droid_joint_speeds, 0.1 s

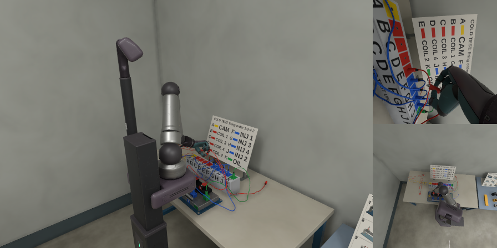R joints -52 39 -4 121 83 -55 -75, 455 161 202, 30 -65 -70, 95 29 14, 1, tips 18 35 106, 19 56 108, 7 45 63, -10 43 56, -22 42 51. Torso joints 806. Base. Camera -483 -868 903, 57 76 -32, 79 -61 -4

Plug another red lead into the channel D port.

[-0.27, 0.29, 0.16, -0.36, 0.39, -0.45, -0.53, 1.00, 0.000, 0.000, 0.000, 0.000, 0.000, 0.000, 0.000, 0.000, 0.000, 0.000, 0.000, 0.000, 0.000, 0.000, 0.000, 0.000, 0.000, 0.000, 0.00]
